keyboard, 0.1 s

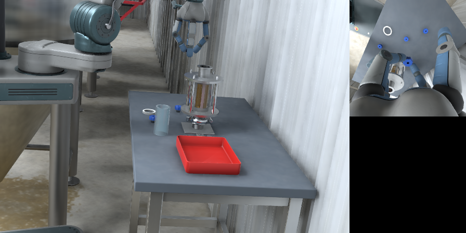R 85 338 1813, 0 100 0, 100 0 -2, 20, tips 0 -18 157, 100 0 155, 0 21 157, -100 0 155. Camera 577, 3 31 95, 100 -10 0

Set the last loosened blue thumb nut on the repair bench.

> a12 f11 w18 q1 x15
